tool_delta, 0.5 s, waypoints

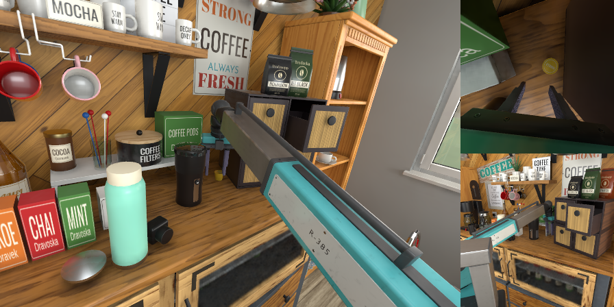R -27 380 831, -1 100 8, 98 0 19, 62. Camera 446, 3 33 94, 100 -10 0

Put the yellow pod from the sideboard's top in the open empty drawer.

R508511501496501565500
